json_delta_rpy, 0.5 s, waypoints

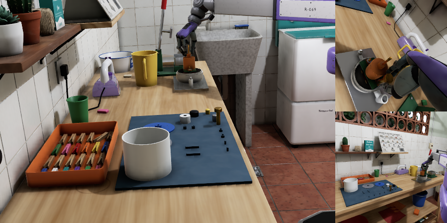R 316 -736 146, -7 0 -100, 100 -1 -7, 23, tips 15 29 122, 23 66 123, 7 67 123, -8 32 78, -18 32 70. Base. Camera 1371 894 513, -47 -82 -32, -86 51 -6

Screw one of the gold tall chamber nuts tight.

{"arm": {"position": {"x": 0.1, "y": -0.1, "z": -0.1}, "rotation": {"roll": 0.1, "pitch": 0.0, "yaw": 0.0}, "grip": 0.02, "thumb": {"thumb_x": 1.9, "thumb_y": 19.4, "thumb_z": -6.7}, "index": {"index_x": -0.9, "index_y": -11.6, "index_z": -2.9}, "middle": {"middle_x": -0.9, "middle_y": -10.4, "middle_z": -3.1}, "ring": {"ring_x": 0.2, "ring_y": -0.9, "ring_z": -3.7}, "little": {"little_x": 1.6, "little_y": -0.5, "little_z": -3.3}}}
